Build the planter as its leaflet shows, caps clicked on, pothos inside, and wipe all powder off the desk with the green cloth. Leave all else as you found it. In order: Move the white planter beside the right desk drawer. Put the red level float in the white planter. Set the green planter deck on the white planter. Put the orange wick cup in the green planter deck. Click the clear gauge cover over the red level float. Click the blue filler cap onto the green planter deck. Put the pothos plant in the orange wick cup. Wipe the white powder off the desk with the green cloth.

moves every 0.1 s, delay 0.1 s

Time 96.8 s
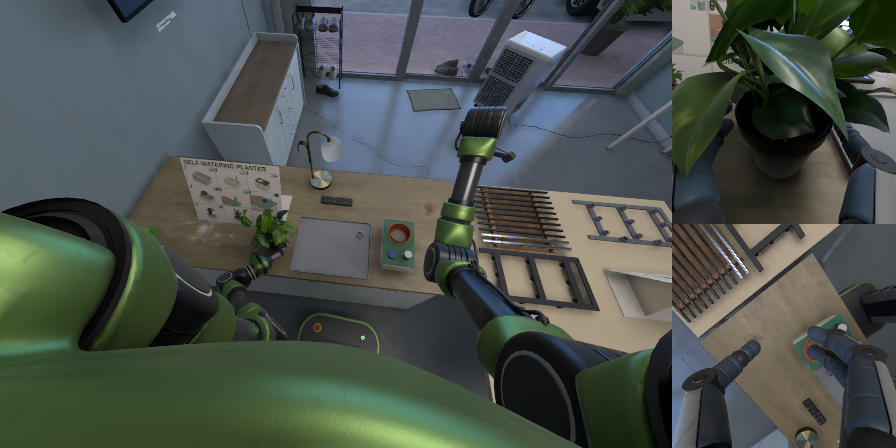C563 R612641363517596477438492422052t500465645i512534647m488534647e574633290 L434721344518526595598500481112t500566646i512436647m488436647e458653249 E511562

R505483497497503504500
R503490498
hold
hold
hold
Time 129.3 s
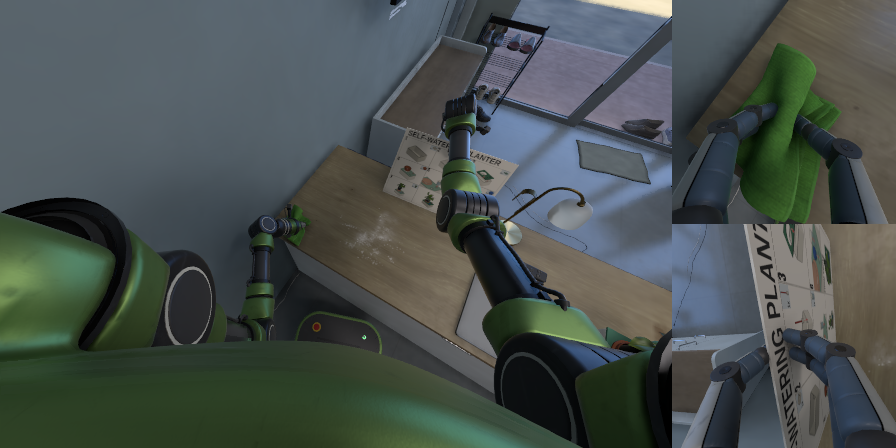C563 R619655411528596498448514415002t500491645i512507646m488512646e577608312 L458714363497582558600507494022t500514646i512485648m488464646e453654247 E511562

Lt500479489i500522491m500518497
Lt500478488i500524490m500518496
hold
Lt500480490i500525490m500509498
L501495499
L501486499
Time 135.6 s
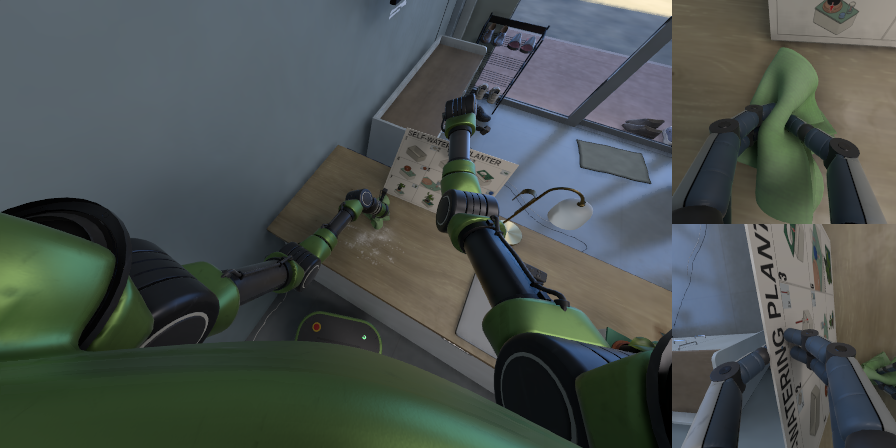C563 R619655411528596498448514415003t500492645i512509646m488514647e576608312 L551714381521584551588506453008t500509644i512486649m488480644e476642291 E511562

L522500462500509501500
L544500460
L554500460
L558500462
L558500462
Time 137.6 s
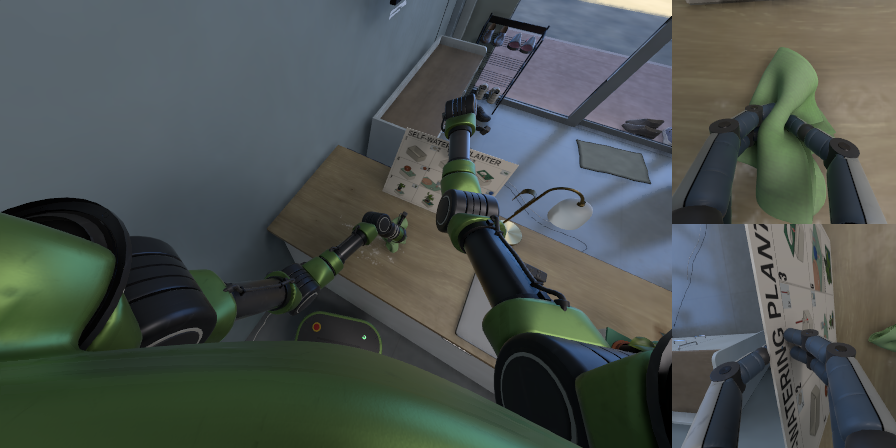C563 R619655411528596498448514415003t500492645i512509647m488514647e576608312 L564714355527584548581507442008t500509644i512486649m488480644e476647278 E511562

L437500537
L436500534
L435500532
L434500529
L433500527
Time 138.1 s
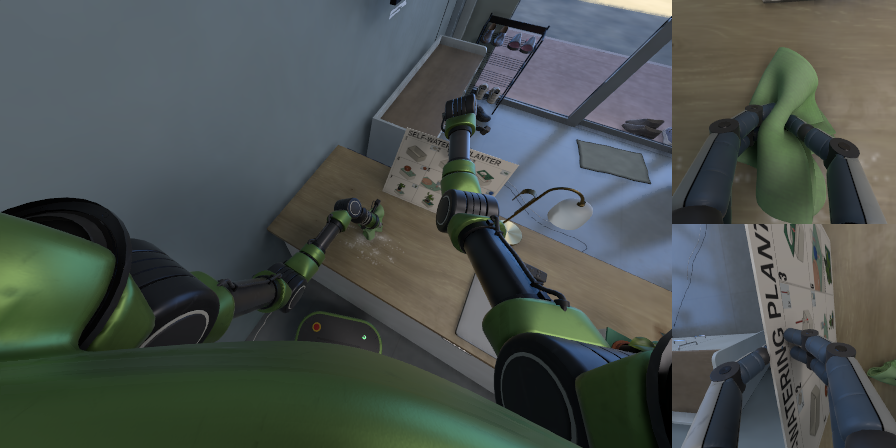C563 R619655411528596498448514415003t500492645i512509647m488514647e576608312 L541714369527584547581507442008t500509644i512486649m488480644e468649280 E511562

Rt500524485m500484494 L432500526
L434500525
L441500520
L454500513
L485500498
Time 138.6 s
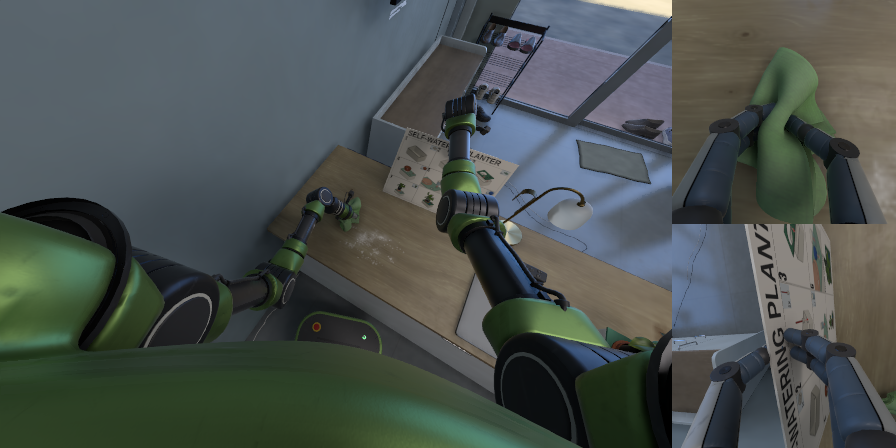C563 R619655411529596498448514415003t500492645i512509647m488514647e576608312 L516714379527584547581507442008t500509644i512486649m488480644e461649281 E511562

L517500482
L542500470
L555500464
L559500463
L560500462
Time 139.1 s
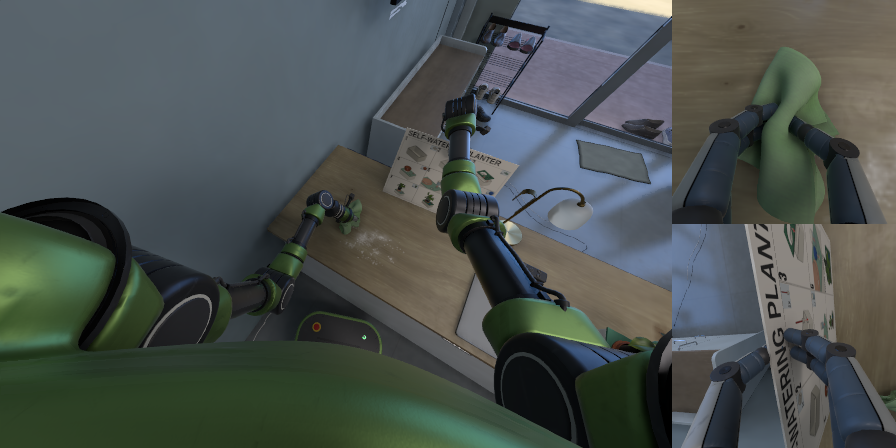C563 R619655411529596498448514415003t500492645i512509647m488514647e577608312 L520714373526584548582507443009t500509644i512486649m488480644e461650277 E511562

L559500462
L559500462
L559499462
L560500462
L560499462
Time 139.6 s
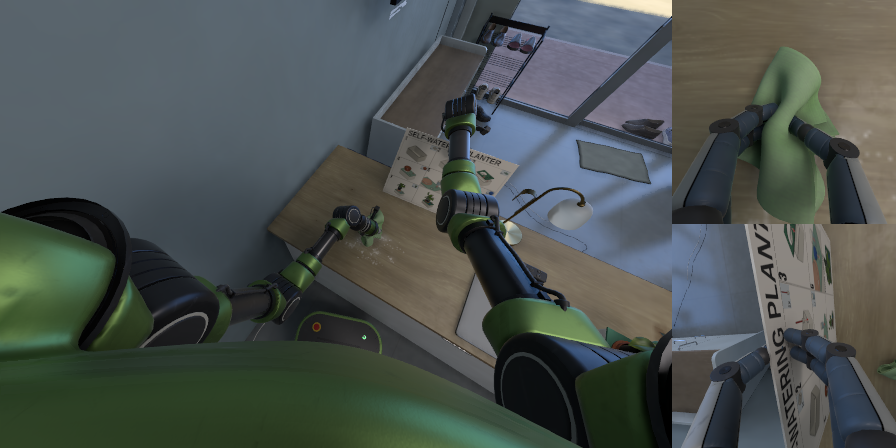C563 R619655411529596498448514415003t500492645i512509647m488514647e576608312 L544714359526584548582508443009t500509644i512486649m488480644e466651273 E511562

L560500462
L559500462
L559499463
L559500463
L557499462
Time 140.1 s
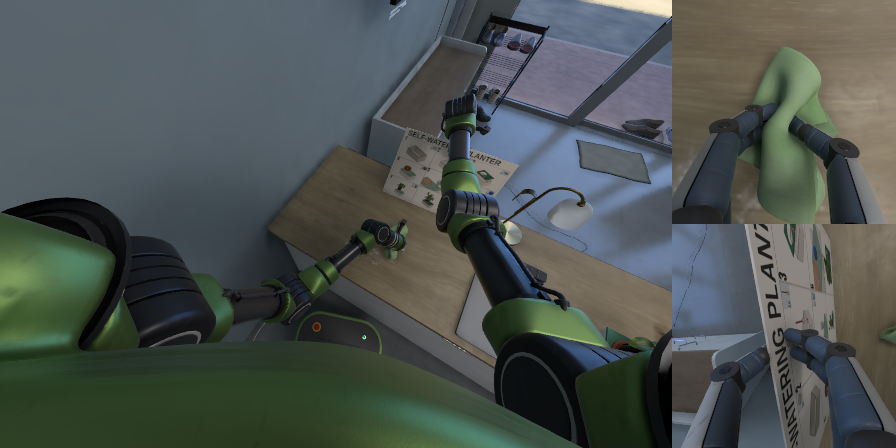C563 R619655411529596498448514415003t500492645i512509647m488514647e576608312 L567714345526584548582508443009t500509644i512486649m488480644e474649273 E511562

L548500462
L533500463
L501500475
L470500490
L448500509
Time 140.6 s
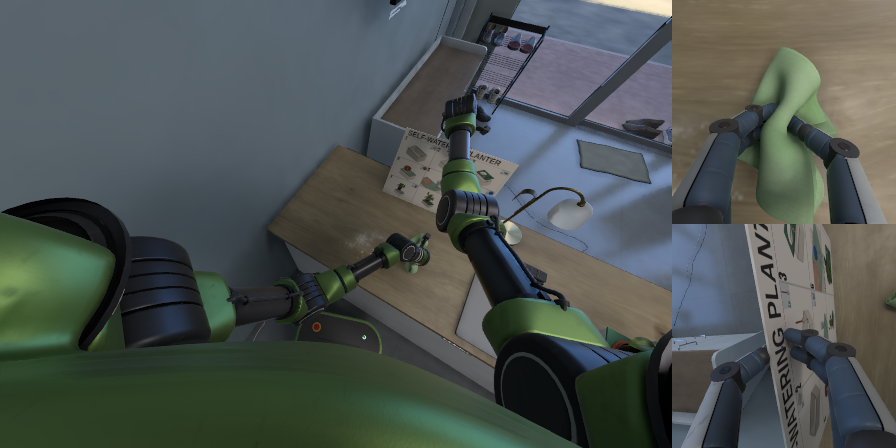C563 R619655411528596498448514415003t500492645i512509647m488514647e576608312 L584714331526584548582508443009t500509644i512486649m488480644e482647271 E511562

L439500524
L438500533
L438500536
L438500537
L438500537
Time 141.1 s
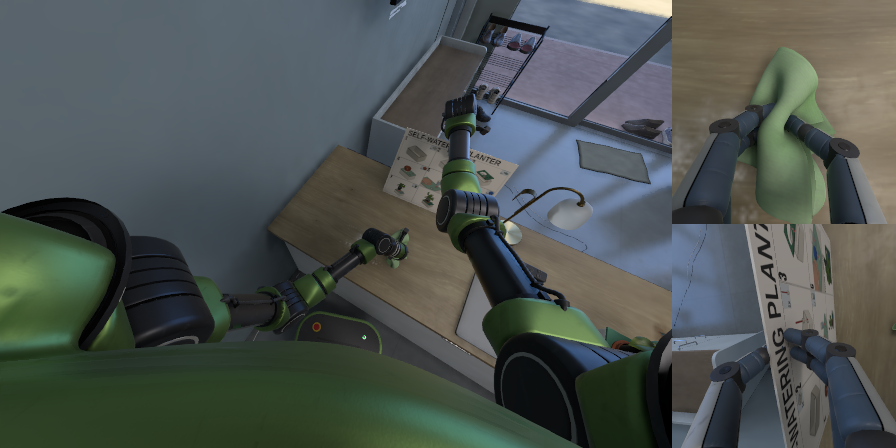C563 R619655411529596498448514415003t500492645i512509647m488514647e576608312 L563714338527584547581507442008t500509644i512486649m488480644e469651268 E511562

L438500537
L438500537
L438500537
L438500537
L438500537
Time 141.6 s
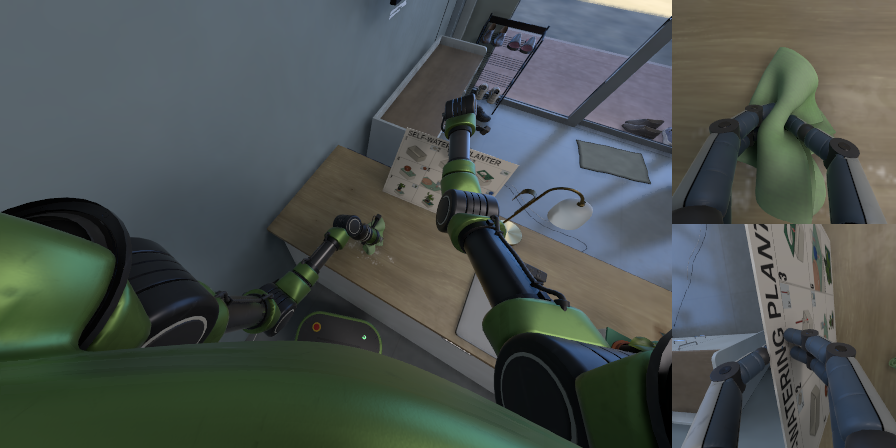C563 R619655411529596498448514415003t500492645i512509647m488514647e576608312 L540714353527584547581507442008t500509644i512486649m488480644e461652267 E511562

L441500535
L456500526
hold
L489500506
hold
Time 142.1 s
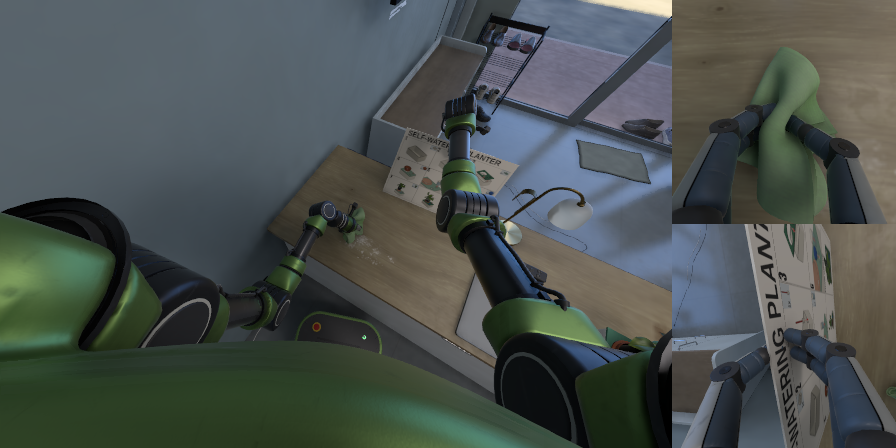C563 R619655411529596498448514415003t500492645i512509647m488514647e577608312 L521714364527584547581507442008t500509644i512486649m488480644e458652269 E511562

hold
hold
L481500512
Ri500491497m500483493 L462500522
L446500530
